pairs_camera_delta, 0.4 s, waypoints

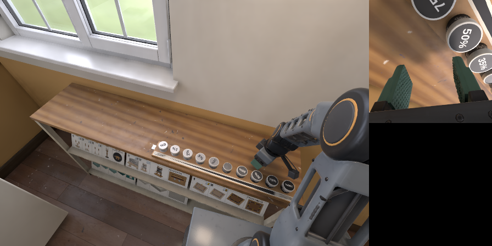R 306 146 708, -8 56 83, -78 48 -40, 58. Base. Camera 718, 0 -64 -77

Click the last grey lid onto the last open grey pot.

position x=+88 y=-30 z=+40 rotation rx=-0.1 ry=+16.0 rz=+19.1
